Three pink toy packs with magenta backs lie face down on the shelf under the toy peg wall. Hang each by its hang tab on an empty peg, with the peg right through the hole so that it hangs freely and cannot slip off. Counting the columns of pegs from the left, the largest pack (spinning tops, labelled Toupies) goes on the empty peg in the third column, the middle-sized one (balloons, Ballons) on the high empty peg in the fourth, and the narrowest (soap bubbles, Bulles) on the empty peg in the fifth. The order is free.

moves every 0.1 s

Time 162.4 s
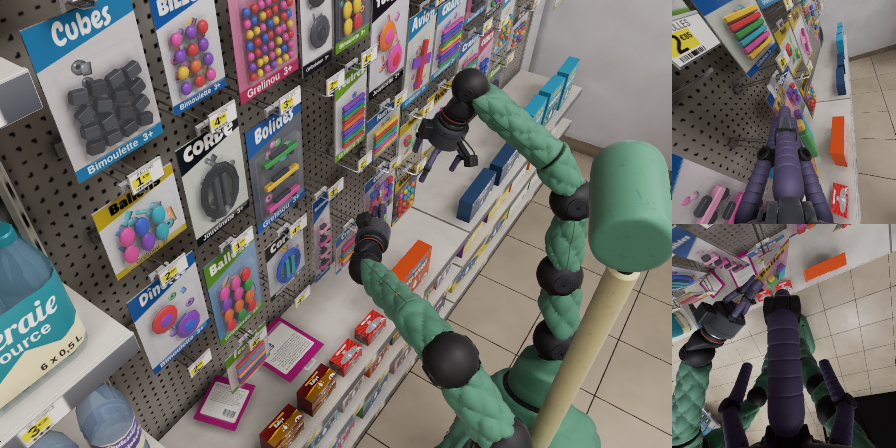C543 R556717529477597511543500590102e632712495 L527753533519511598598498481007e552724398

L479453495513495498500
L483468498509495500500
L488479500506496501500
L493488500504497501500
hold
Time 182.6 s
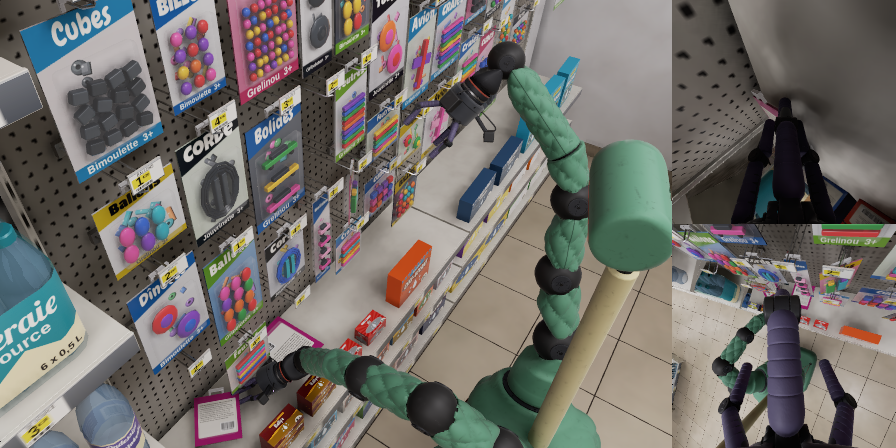C543 R549692521436576490484500599102e633713495 L429885475416553486552585509023e518793432

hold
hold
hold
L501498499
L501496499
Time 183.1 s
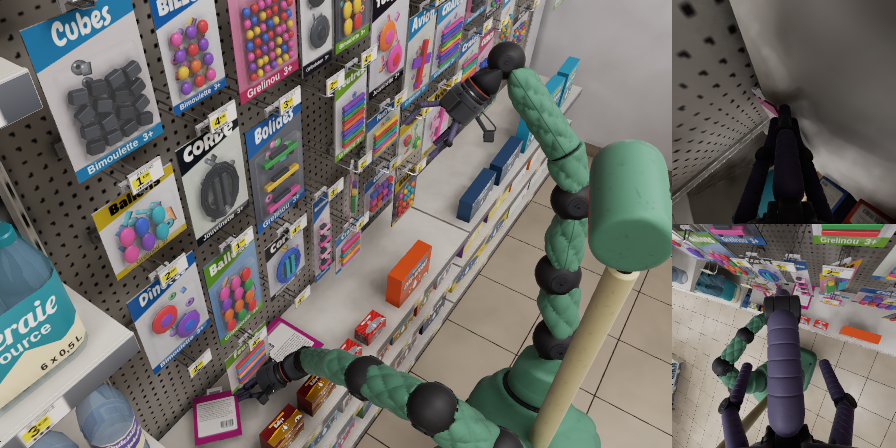C543 R549692521436576490484500599102e633713495 L428885475416553486552585509011e518793432

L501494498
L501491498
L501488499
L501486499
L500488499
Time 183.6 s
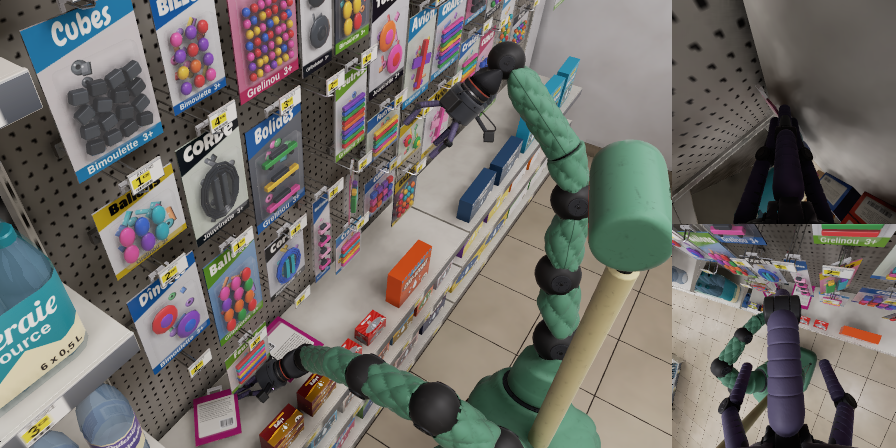C543 R549692521436576490484500599102e633713495 L429881475416553486552585509011e518790431

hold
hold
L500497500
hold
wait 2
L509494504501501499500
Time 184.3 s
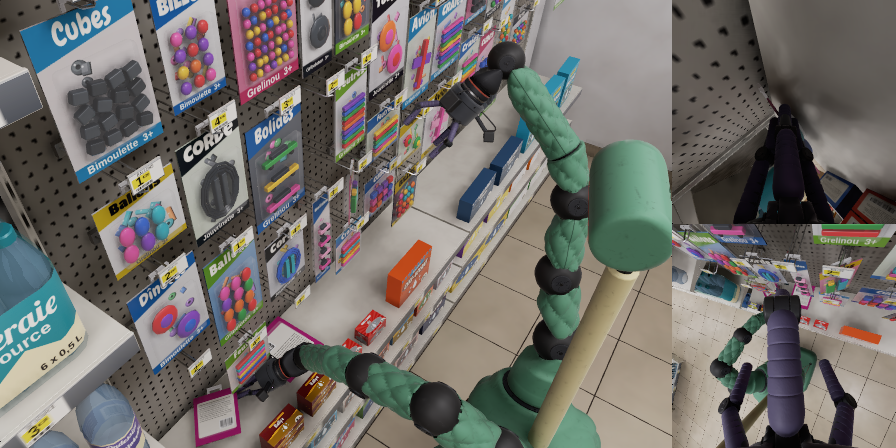C543 R549692521436576490484500599102e633713495 L429880475416553486552585509012e518789431

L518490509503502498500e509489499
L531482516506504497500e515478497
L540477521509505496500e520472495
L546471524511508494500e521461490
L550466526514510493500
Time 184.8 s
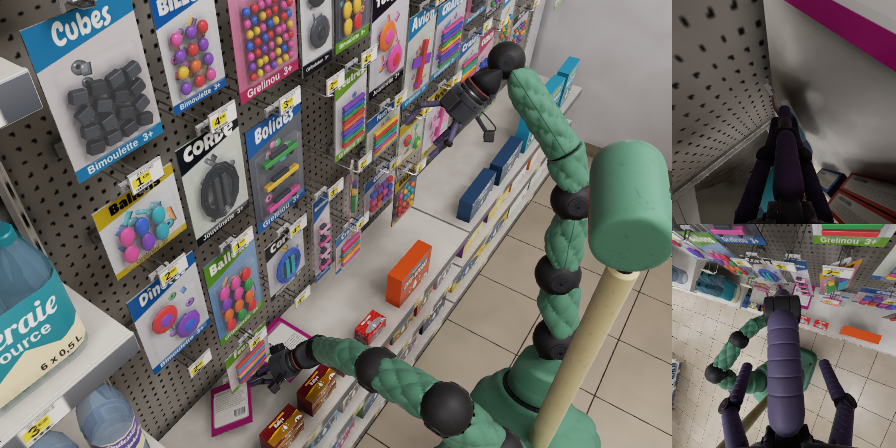C543 R549692521436576489484500599102e633713495 L440873482418557496556582513008e524780429

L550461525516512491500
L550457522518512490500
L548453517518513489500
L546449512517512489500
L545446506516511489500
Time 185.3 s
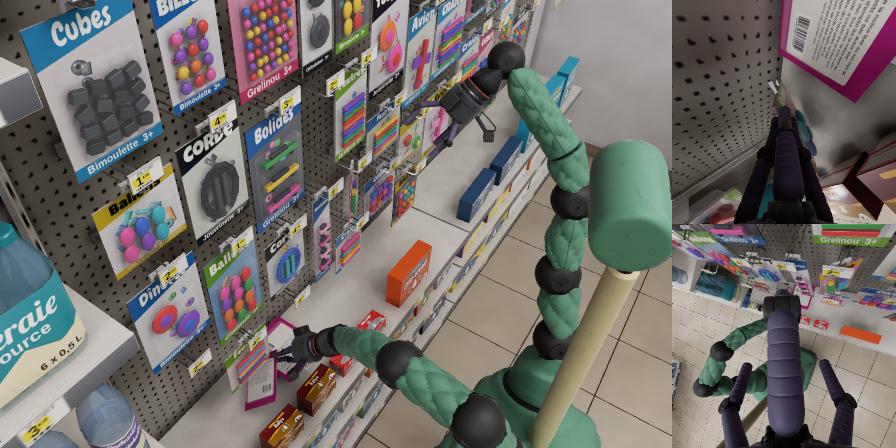C543 R549692521436576489484500599102e633713495 L460856491427564524568570520007e535759418

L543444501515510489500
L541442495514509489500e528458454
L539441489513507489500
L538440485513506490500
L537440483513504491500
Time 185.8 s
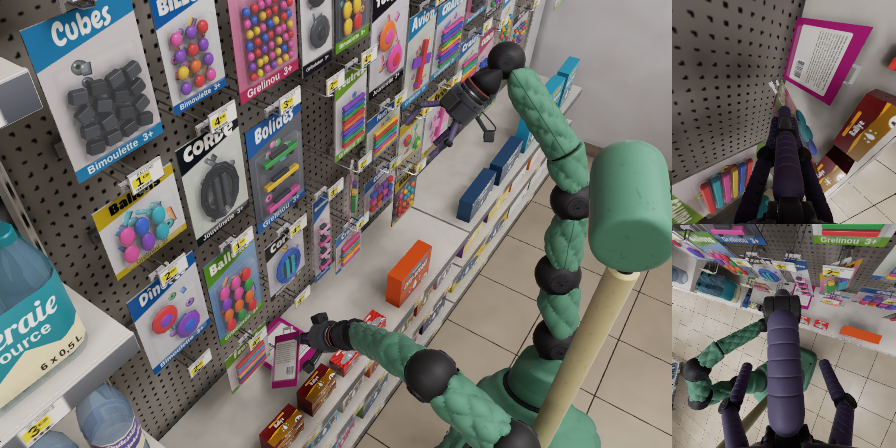C543 R549692521436576489484500599102e633713495 L477833489441567545580555525007e547741400

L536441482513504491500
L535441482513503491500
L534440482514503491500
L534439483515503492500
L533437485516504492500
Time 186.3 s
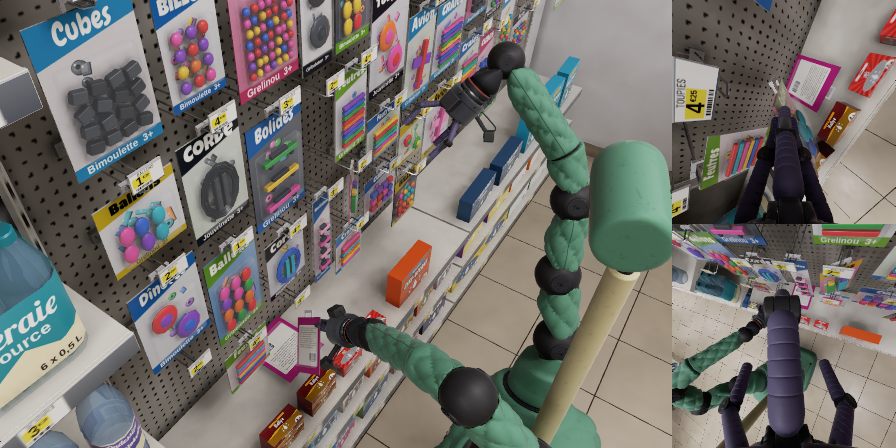C543 R549692521436576489484500599102e633713495 L492810483450563560587539531007e559727380

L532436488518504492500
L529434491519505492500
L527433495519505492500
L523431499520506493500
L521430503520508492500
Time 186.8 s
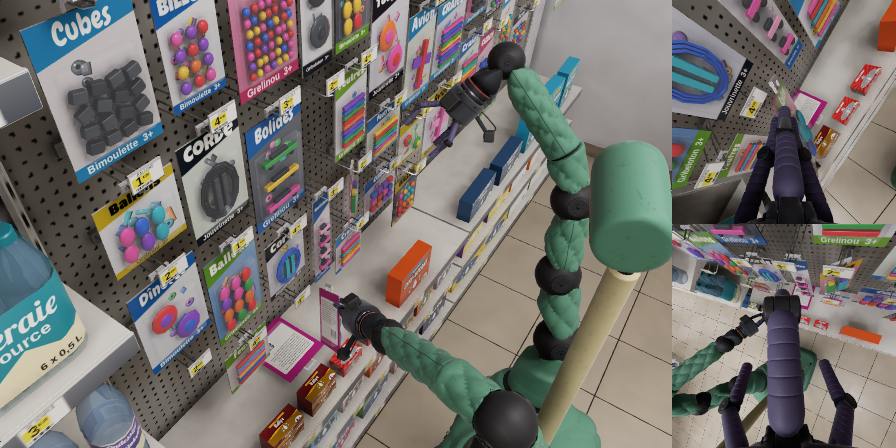C543 R549692521436576489484500599102e633713495 L504783480461549578592522533007e569718364

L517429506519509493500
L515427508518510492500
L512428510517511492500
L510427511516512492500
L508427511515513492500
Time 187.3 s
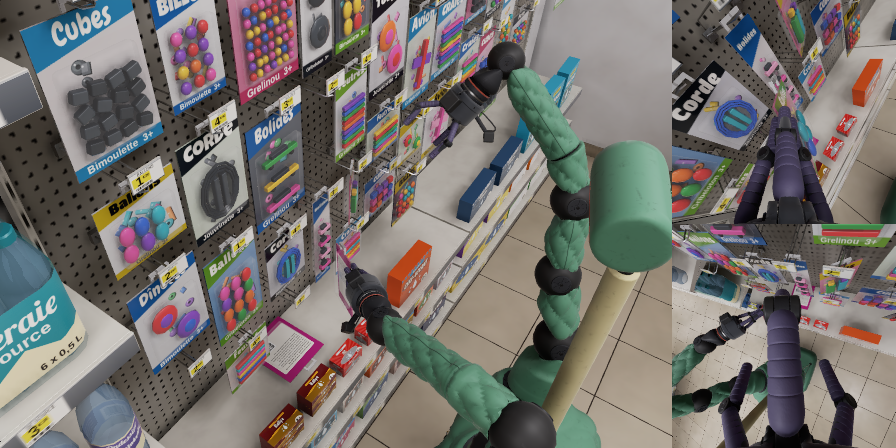C543 R549692521436576490484500599102e633713495 L510755483477531592597504523007e573714358

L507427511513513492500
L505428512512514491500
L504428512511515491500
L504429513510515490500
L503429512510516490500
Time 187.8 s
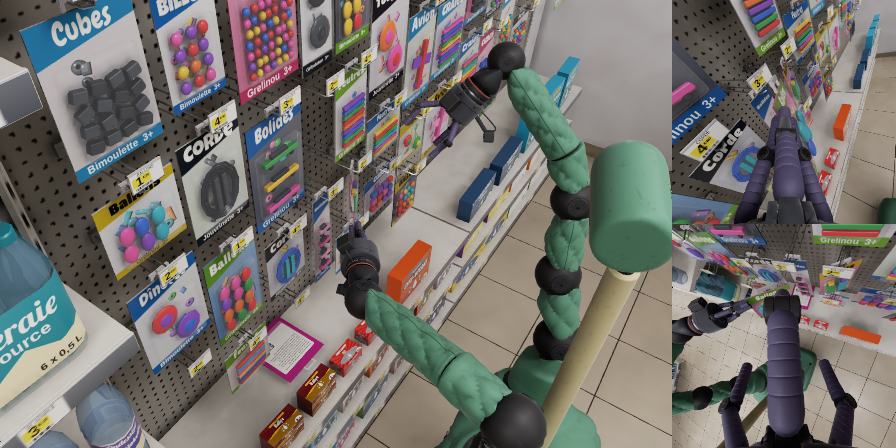C543 R549692521436576490484500599102e633713495 L511726489499516599599489503007e569713362

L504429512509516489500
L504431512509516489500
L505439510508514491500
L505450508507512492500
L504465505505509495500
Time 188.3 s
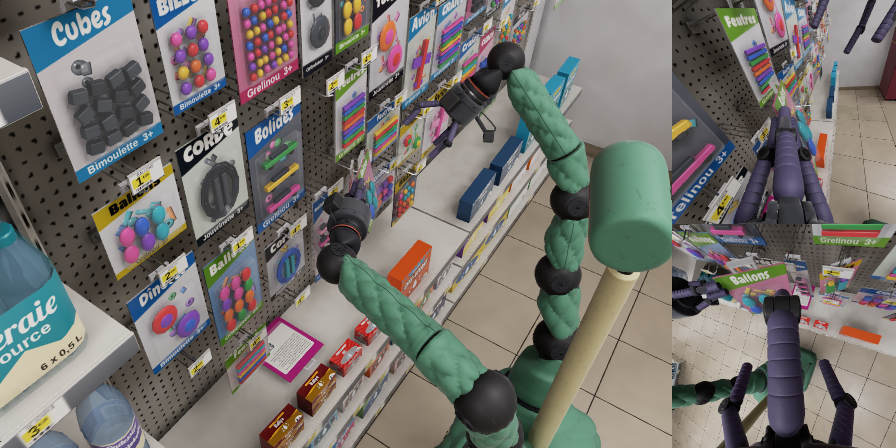C543 R549692521436576490484500599102e633713495 L513700494521504598595476480007e560713372

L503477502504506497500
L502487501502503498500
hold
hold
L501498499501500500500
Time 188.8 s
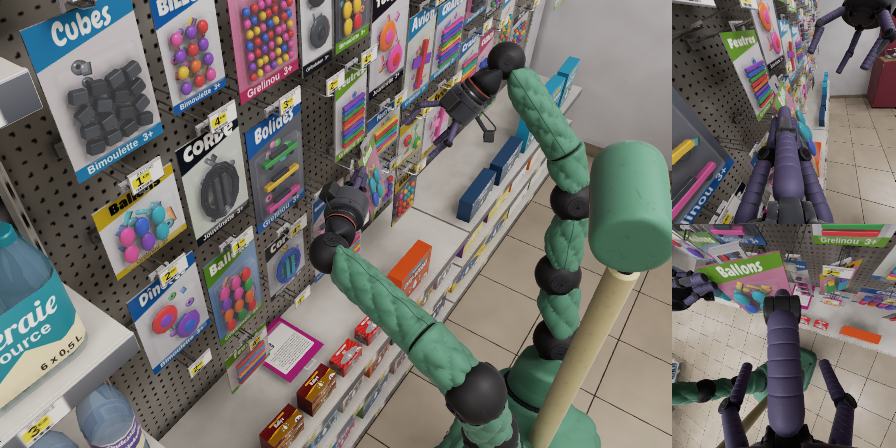C543 R549692521436576490484500599102e633713495 L513694495527500596593474474007e557713375

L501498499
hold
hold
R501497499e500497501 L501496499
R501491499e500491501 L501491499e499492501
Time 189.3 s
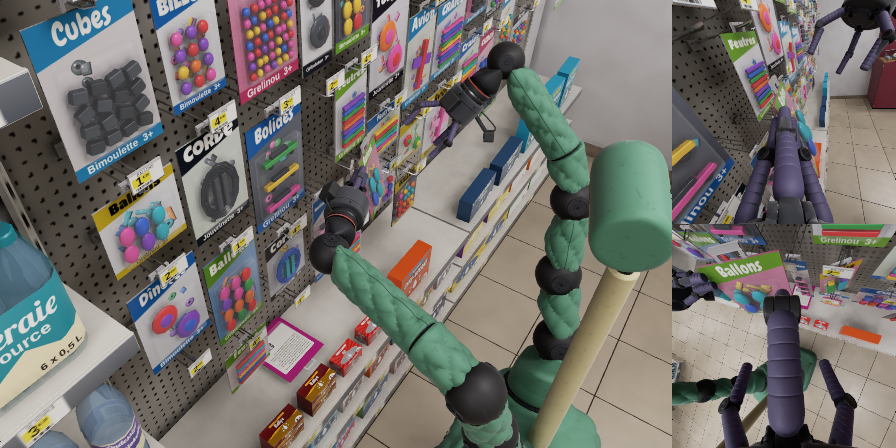C543 R549692521437577490484500599102e633713495 L513694495527500596593474474007e557713375

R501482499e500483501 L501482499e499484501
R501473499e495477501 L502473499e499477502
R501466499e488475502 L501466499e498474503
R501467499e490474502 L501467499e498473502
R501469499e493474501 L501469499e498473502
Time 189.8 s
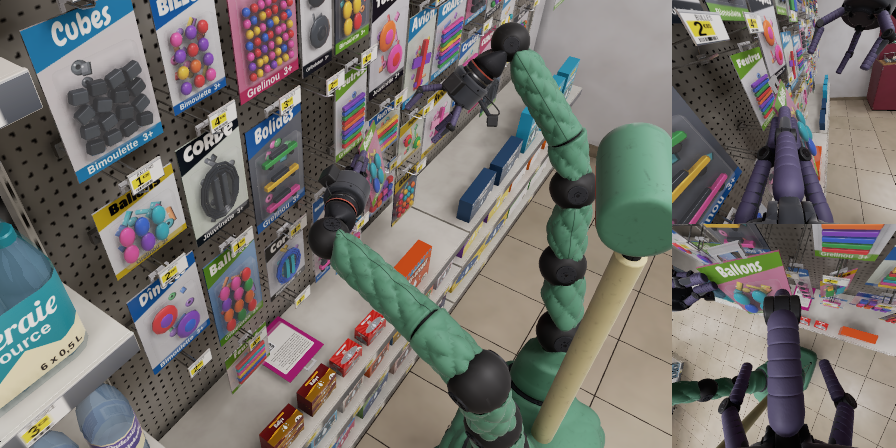C543 R549681521436576490484500599102e631704496 L513683495527500596593474474007e557704376

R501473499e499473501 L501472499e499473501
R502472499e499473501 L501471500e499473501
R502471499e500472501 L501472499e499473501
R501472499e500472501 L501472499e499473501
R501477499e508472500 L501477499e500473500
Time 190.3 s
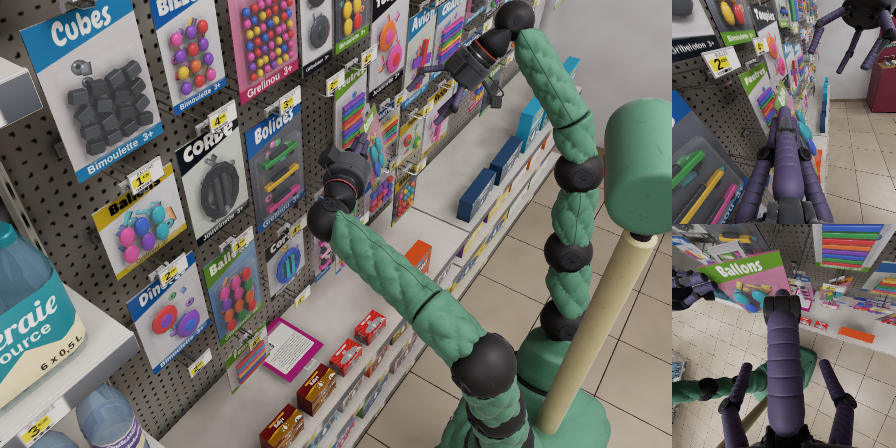C543 R549670521437577490484500599102e630693496 L513672495527500596593474474007e557693376

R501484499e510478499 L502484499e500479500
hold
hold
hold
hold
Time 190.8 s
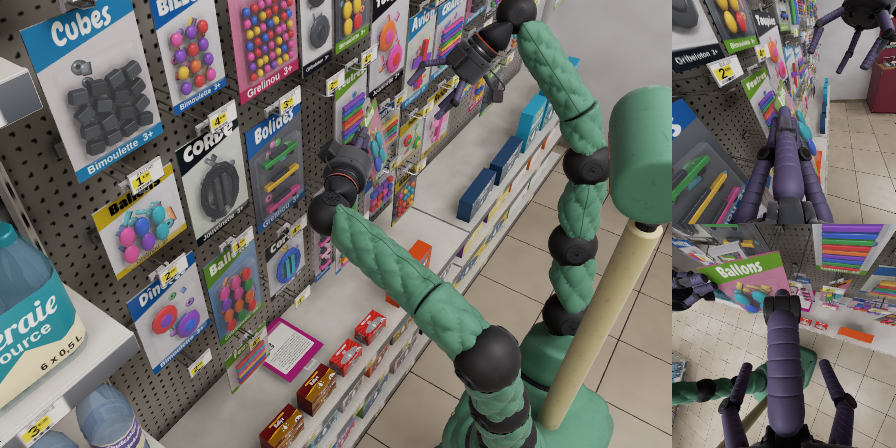C543 R549667521436577490484500599102e633688495 L513670495527500596593474474007e557688375

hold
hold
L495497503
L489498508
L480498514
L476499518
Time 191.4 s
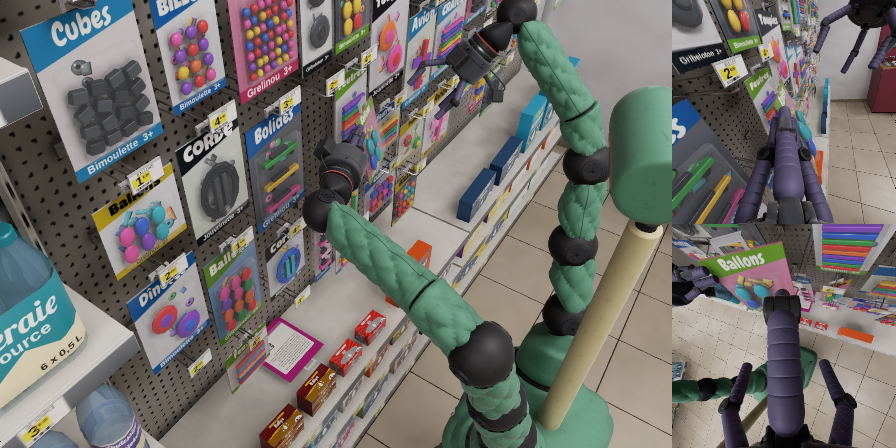C543 R549667521436576490484500599102e633688495 L510669497527500596593474474007e555688378

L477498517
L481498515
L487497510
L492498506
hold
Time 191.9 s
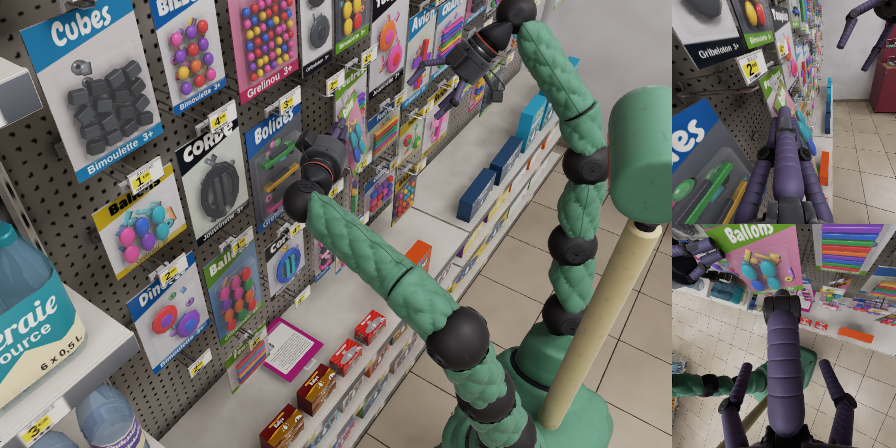C543 R549667521436576490484500599102e633688495 L502669503527500596593474474007e548690386

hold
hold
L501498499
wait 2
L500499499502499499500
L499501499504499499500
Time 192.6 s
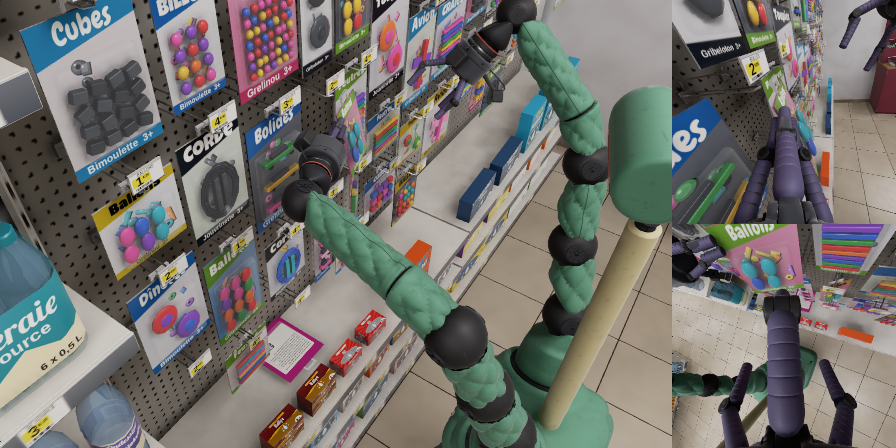C543 R549667521436576490484500599102e633688495 L501669503527499596593474474007e548690386

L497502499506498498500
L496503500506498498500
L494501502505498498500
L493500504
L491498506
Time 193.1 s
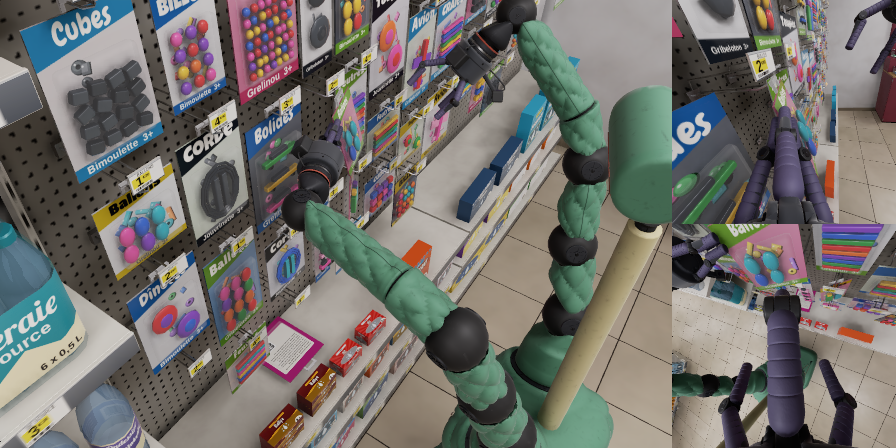C543 R549667521436576490484500599102e633688495 L499671504524492597593474475007e548690386

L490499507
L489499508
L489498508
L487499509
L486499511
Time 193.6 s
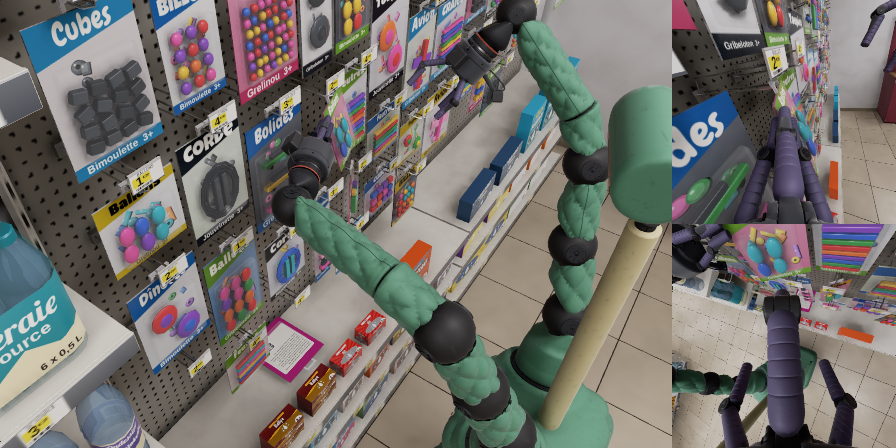C543 R549667521436576490484500599102e633688495 L494671507524492597593474475007e543692391

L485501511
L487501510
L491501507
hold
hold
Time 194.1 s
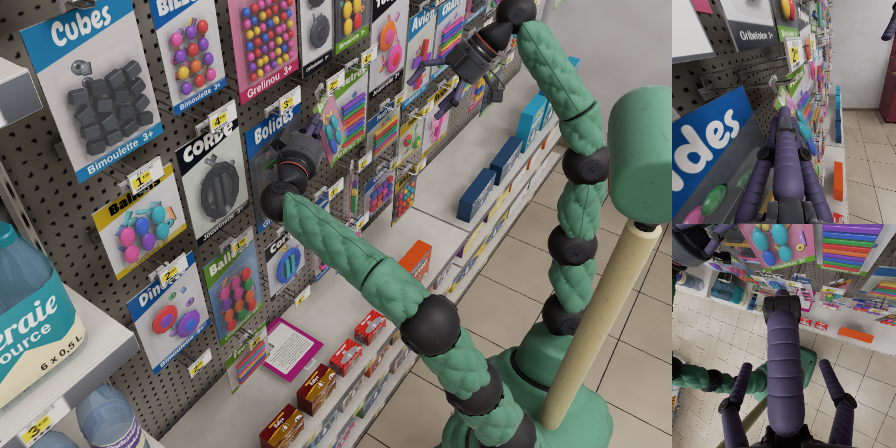C543 R549667521436576490484500599102e633688495 L489672511524492597593474475007e539695396

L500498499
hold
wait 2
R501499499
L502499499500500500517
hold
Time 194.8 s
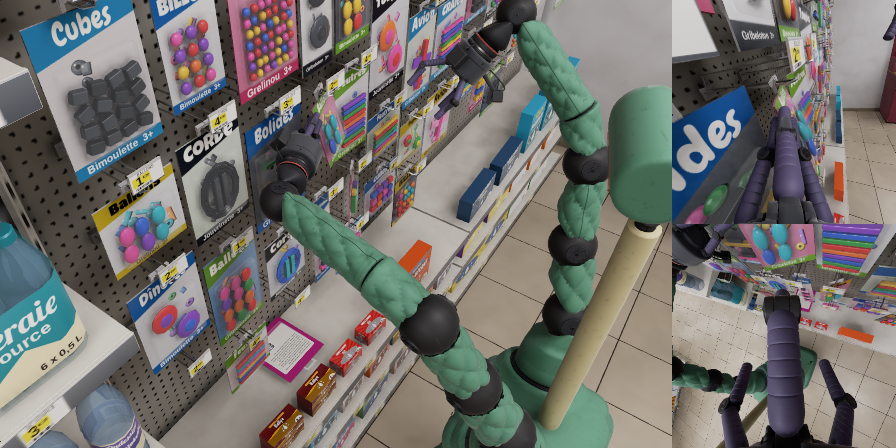C543 R549667521436576490484500599102e634688495 L489672511524492597593474475007e539695396

L502500499501501500500
L501500498
L500500497
L499499495
L499499490
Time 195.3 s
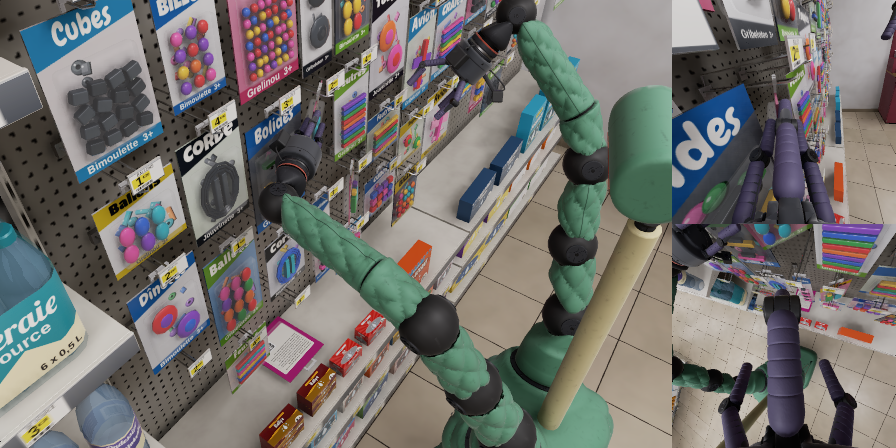C543 R549667521436576490484500599102e634688495 L488672511525491597593474474024e539695396

L498499485
L501500479
L507500475
L516500470
L526499465
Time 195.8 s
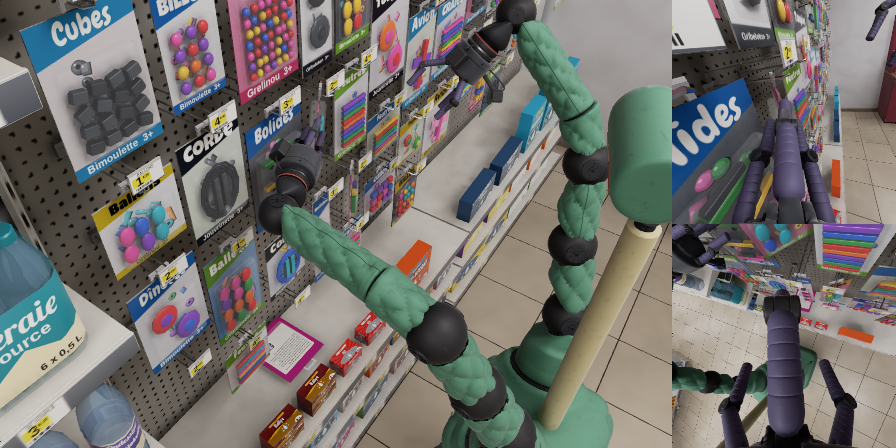C543 R549667521436577489484500599102e634688495 L490673503524491597593474474024e542693389

L533499463
L536499464
L531500472499500501500
L519499483
L509499493
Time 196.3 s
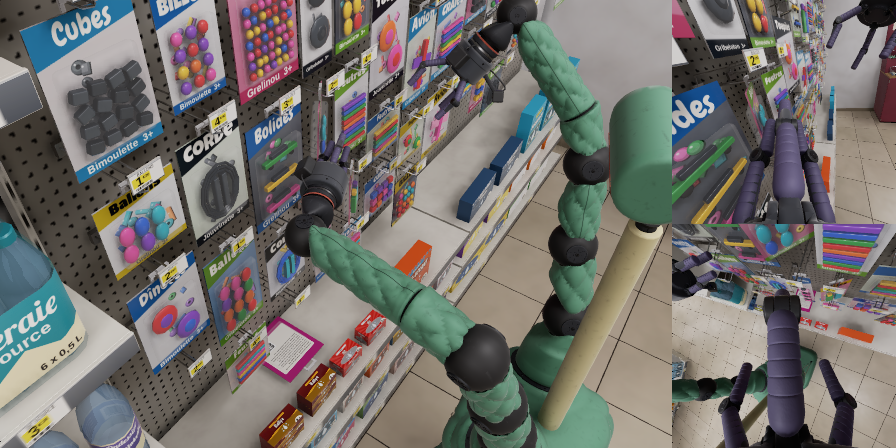C543 R549667521436576489484500599102e633688495 L502673490524491597593474475024e554689376

hold
hold
hold
hold
hold
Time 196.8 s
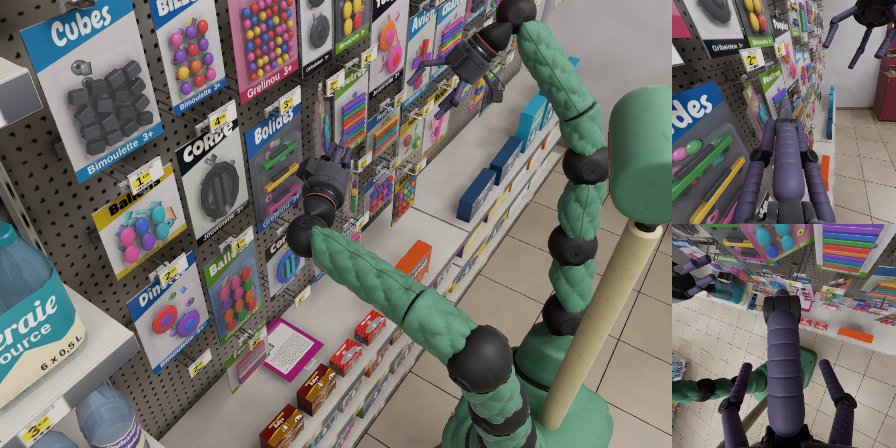C543 R549667521436576490484500599102e633688495 L503673490524492597593474474024e555689375

hold
L502498499
hold
hold
hold
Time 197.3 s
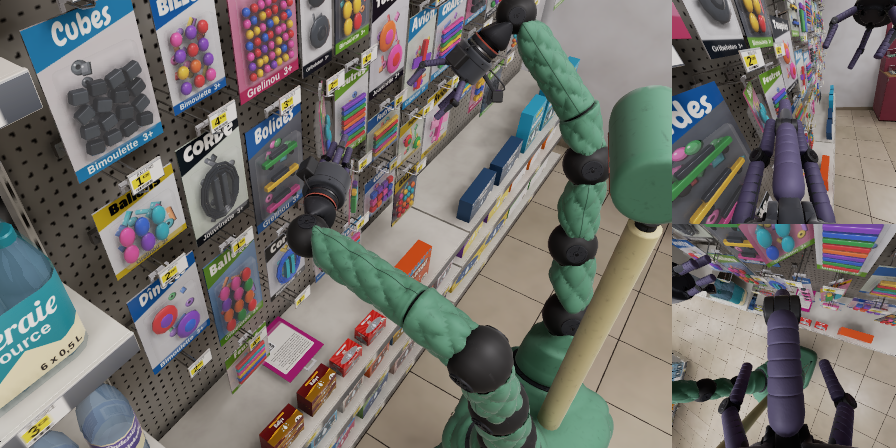C543 R549667521436576490484500599102e633688495 L503673490524492597593474474024e555689375

hold
hold
hold
hold
hold
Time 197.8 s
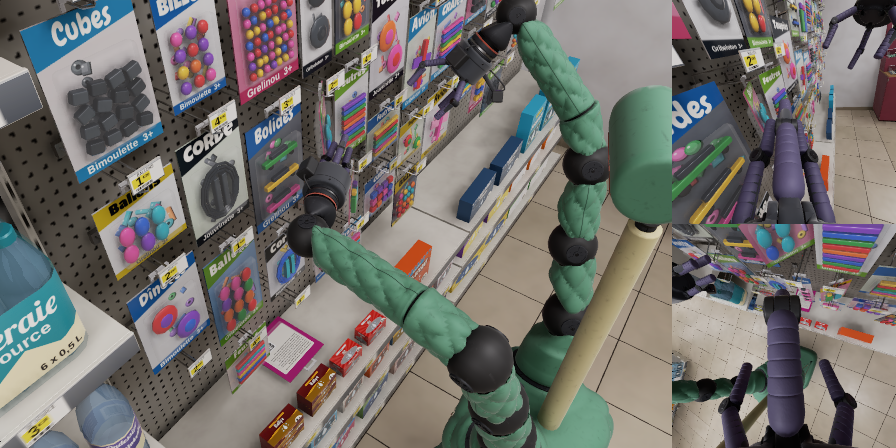C543 R549667521436576490484500599102e633688495 L503673490524492597593474474024e555689375

hold
hold
hold
hold
hold
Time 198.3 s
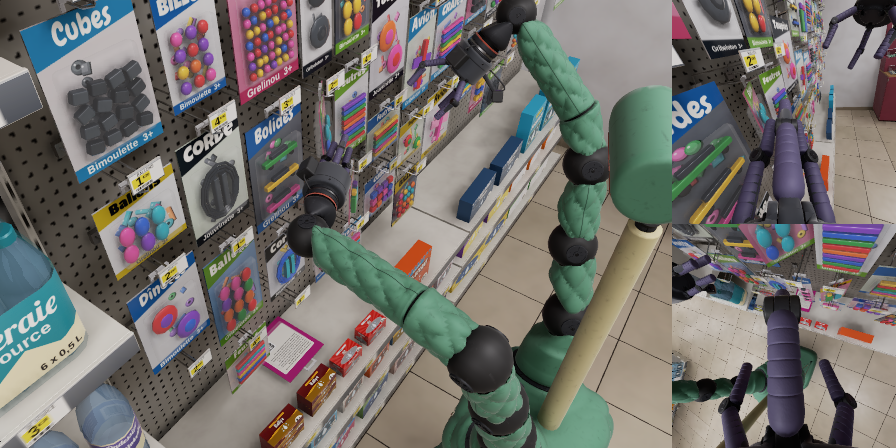C543 R549667521436576490484500599102e633688495 L503673490524492597593474474024e555689375

hold
hold
hold
hold
hold
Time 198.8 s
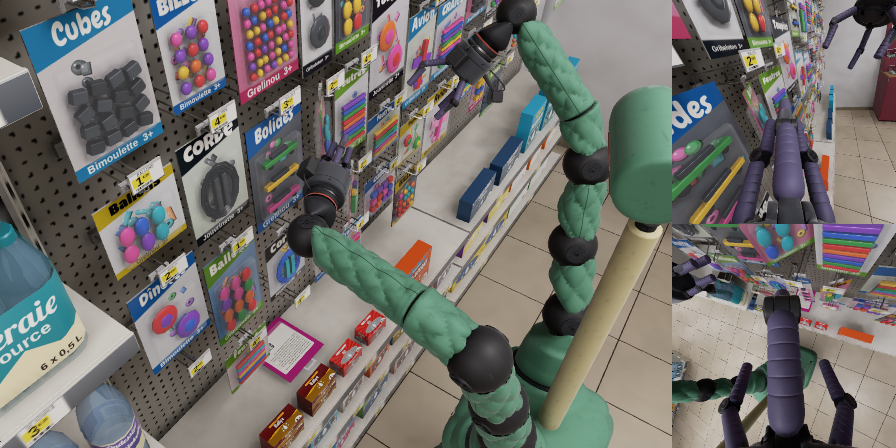C543 R549667521436576490484500599102e633688495 L503673490524492597593474474024e555689375

R501501499500500500460 L501500499
R498511500497499498460 L502508497496498500500
R495525500494499496460 L503518495492496501500
R490543501491499494500 L504530492486493501500
R488556501489499493500 L505539490482491502500
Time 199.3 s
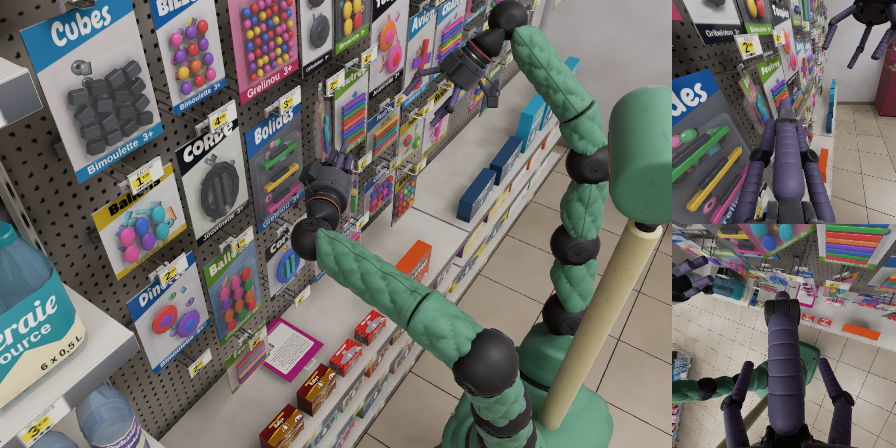C543 R547674521439578485483506598092e636688496 L503678489521499598594473480024e557688373

R488563500488500493460 L506546488480489502500
R487566500487500493460 L506549487479489502500
R487566499487501494466 L505551487479488502500
R487566500487501495500 L505552486479488503500
R487566499487502496500 L505554486479488503500
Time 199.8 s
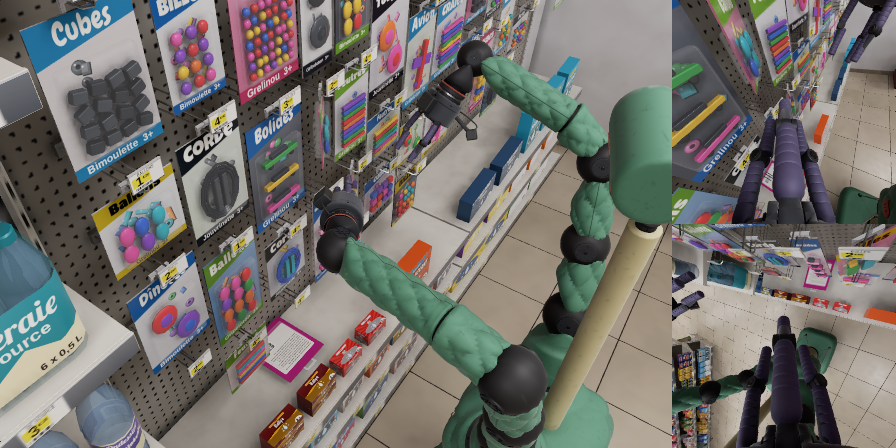C543 R541702521447580471484525596032e641688497 L505699484505527596596472503024e565688365

R488565499488502496500 L506556484479488503500
R488565499488502497500 L506558484479488503500
R487566500488502497500 L506560483479488504500
R487566500488503497500 L506562482479488504500
R487566500489503497500 L506564482480488504500
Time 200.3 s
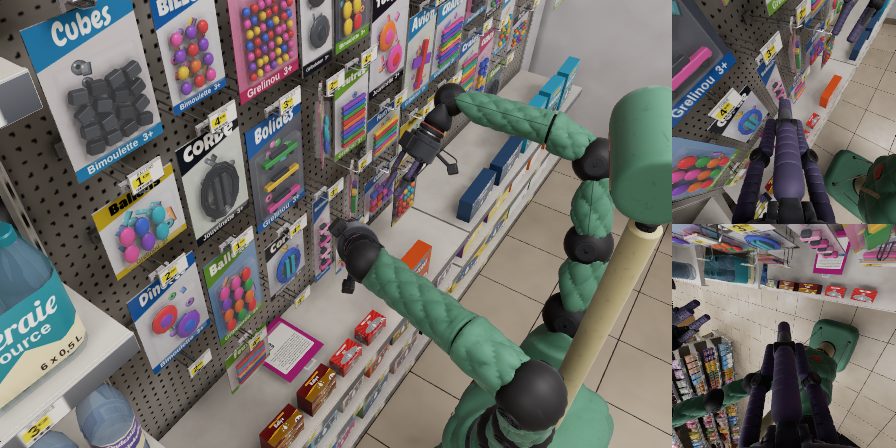C543 R535729521450576458489542590028e639690500 L507723478488554583594480526024e571689360

R487566499489503497500 L506565481481488504500
R488566499490503497500 L506565481482488504500
R488566499489503497500 L506561481483489504500
R488565499489503498500 L505556483485491504500
R488566499489504498500 L505547485487493503500
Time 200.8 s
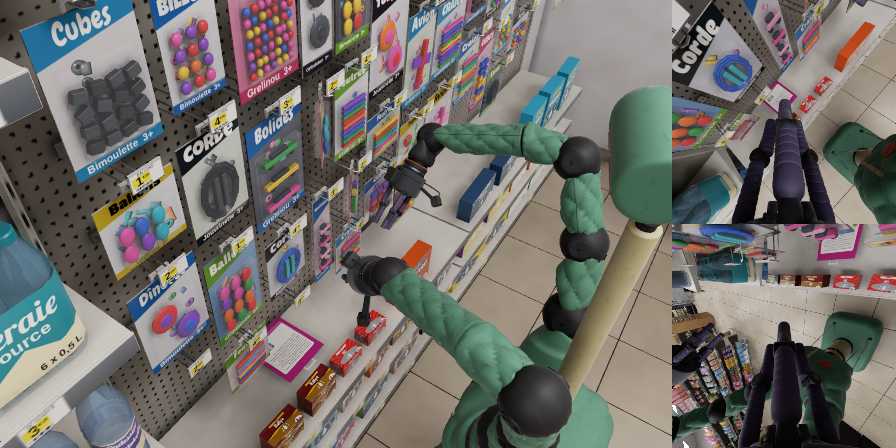C543 R530757521452571448495557582028e631694507 L510750471473572564589494544024e572689358

R489566498490504498500 L504538488490495503500
R489566498490504498500 L503524491
R489565497490504498500 L501511495497498501500
R489566497489504498500
R488566497489505498500
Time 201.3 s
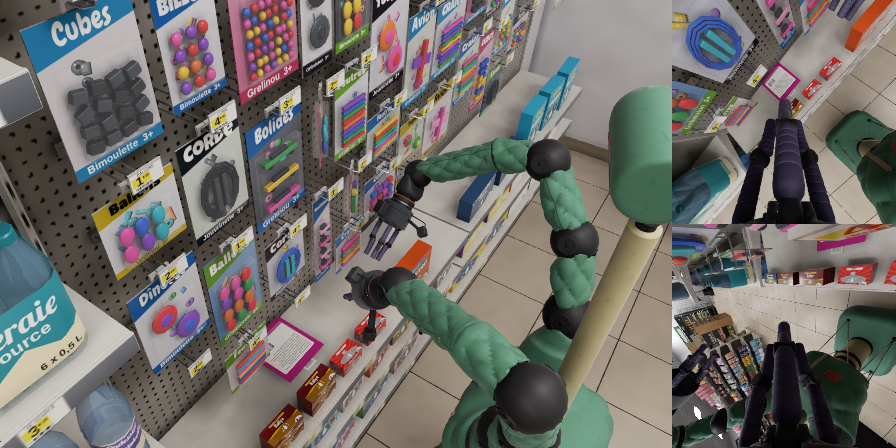C543 R525785520451564440501569573028e620703517 L510761468469576556587500549024e571690360

R488566497489506499500
R488566497490506499500
R488565497490507500500
R487565497490508500500
R487565497490509500500
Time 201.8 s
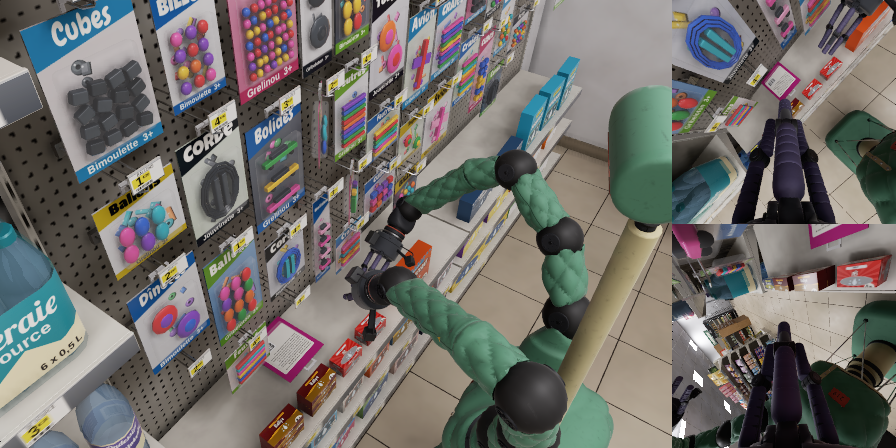C543 R519813519447555435508579560028e608719529 L510761468468576556587500549024e571690360

R486566498490509500500
R485565499491509499500
R482565501491509499500
R479563503492509499500
R476562505492507498500
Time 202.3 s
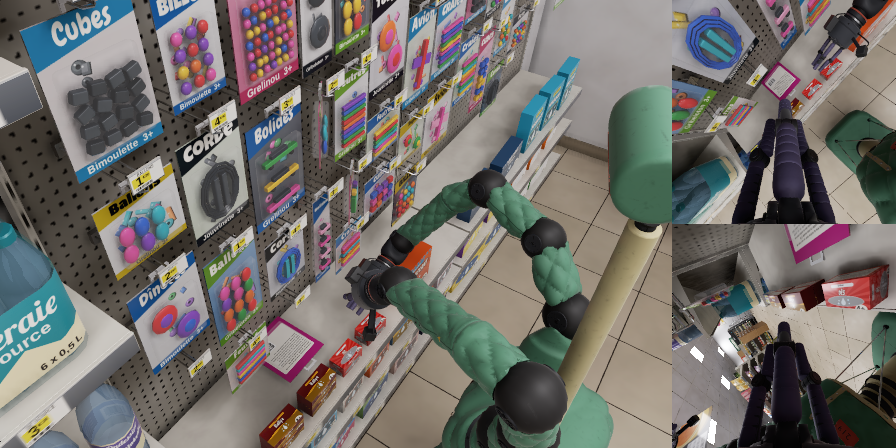C543 R512841519440547435516587547028e597742537 L510760468468576556587500549024e571690360

R472559508493505497500
R467557510494503496500
R462554513496500494500
R460550513498497492500
R464541513500496490500
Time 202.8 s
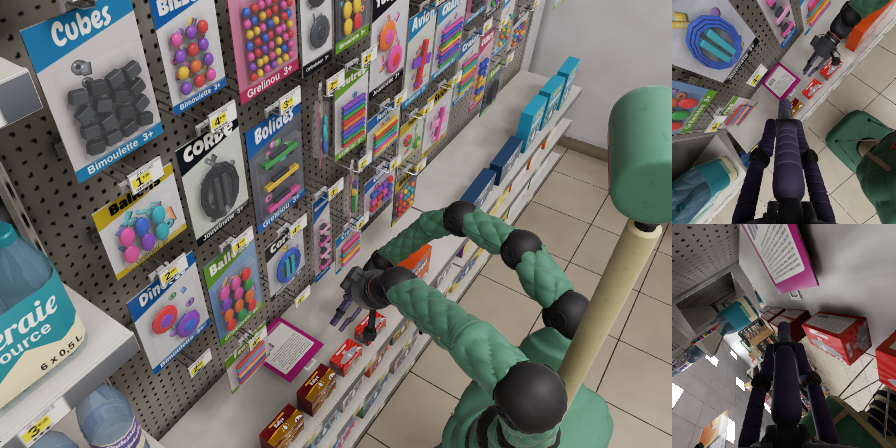C543 R499865523442545432523589539028e584770538 L510761468468576556587500549024e571690360

R471532511502495490500
R480520508503497492500
R488511505503498494500
R494504502
hold
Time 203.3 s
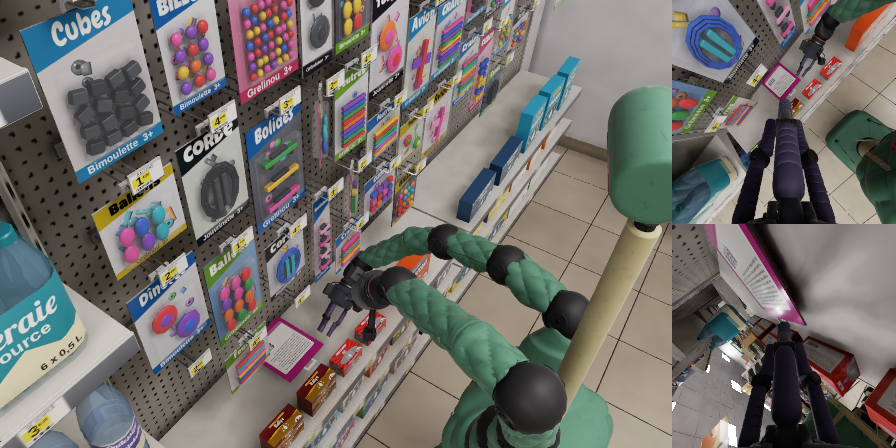C543 R490875526451553431531585543028e576784533 L510761467468576556587500549024e571690360

R499499501
R500499500
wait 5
L501499500
R501497500
hold
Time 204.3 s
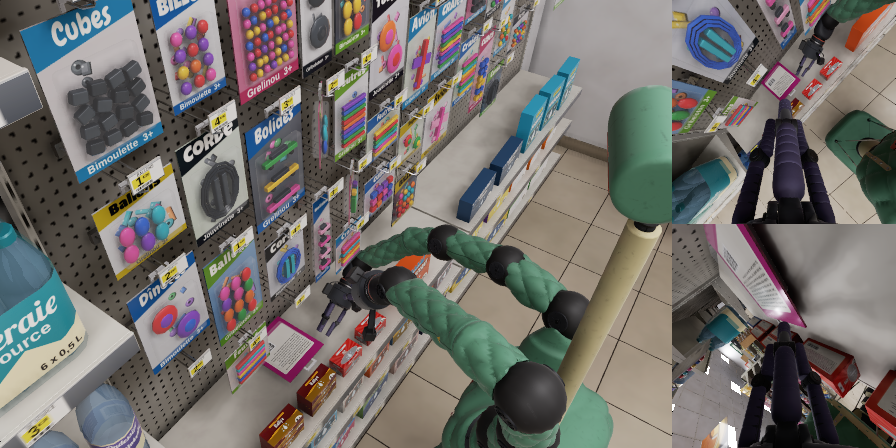C543 R490875526451553431531585543028e576785533 L510761468469576556587500549024e571690360

L501499499
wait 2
R499508498
R498517498
R498525497
R499525499
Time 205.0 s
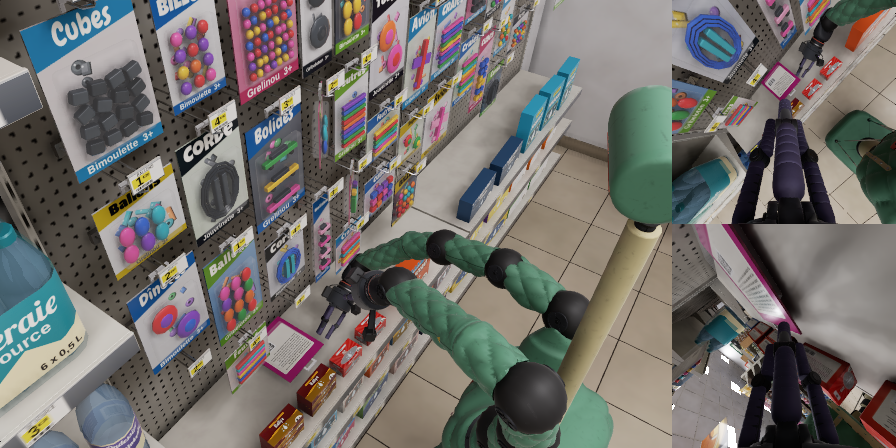C543 R489879526451553431531585543028e575790532 L510761467469576556587500549024e571690360

R500521499
R500516500
R500509499
hold
hold
